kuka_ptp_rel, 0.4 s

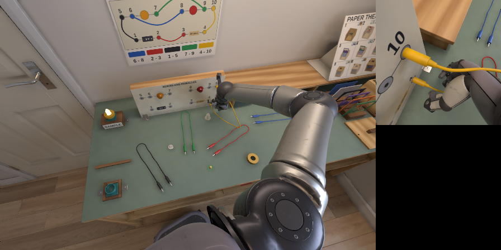R joints 91 70 61 85 71 49 -26, 531 -407 65, 60 31 -74, -31 -76 -57, 20, tips 14 17 91, 14 62 92, 5 37 63, -8 34 55. Torso joints 825. Base. Head -28 56. Camera 114 -37 686, 49 -26 -83, -47 -88 0

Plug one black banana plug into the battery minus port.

PTP_REL {A1 5.90, A2 0.87, A3 0.81, A4 11.81, A5 -2.40, A6 17.01, A7 17.05}
